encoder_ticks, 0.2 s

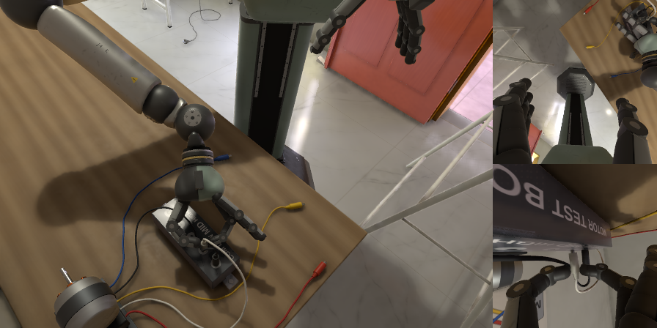R joints 73 59 -113 119 18 -54 -6, 622 -219 66, 89 7 -46, -8 100 1, 11, tips 0 -15 129, 23 102 129, 0 14 130, -23 102 129. L joints 145 18 -108 112 -71 48 -86, 409 43 346, 0 0 -100, 0 -100 0, 126, tips 0 76 145, 23 -74 147, 0 -74 147, -23 -74 147. Torso joints 686. Base. Camera 878 -200 634, -61 10 -78, 7 100 7
2875,2719,768,3402,2254,1428,1983,11,0,-15,129,23,102,129,0,14,130,-23,102,129,3693,2258,824,3321,1245,2594,1067,126,0,76,145,23,-74,147,0,-74,147,-23,-74,147,686,0,0,2048

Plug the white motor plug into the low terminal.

2874,2719,768,3402,2254,1428,1983,9,0,-11,129,23,103,129,0,15,130,-23,102,129,3693,2258,824,3322,1245,2594,1067,126,0,76,145,23,-74,147,0,-74,147,-23,-74,147,686,0,0,2048
